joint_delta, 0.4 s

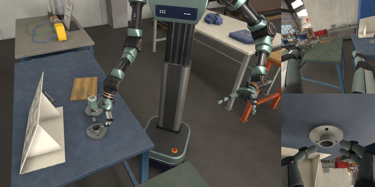R joints 16 -2 62 -15 -45 -68, 624 -250 49, 55 -15 -82, 26 97 0, 54, tips 0 -36 134, 12 35 135, -12 35 135. L joints -31 47 95 4 30 110, 467 381 247, 91 -40 -7, -41 -87 -28, 126, tips 0 75 145, 12 -74 147, -12 -74 147. Torso joints 933. Base. Camera 1235 228 808, -75 -29 -60, -36 93 0

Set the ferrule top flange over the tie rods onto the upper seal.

R519506456502524506508t500496505i500504505m500504505 L501500500499500501500 B500500500
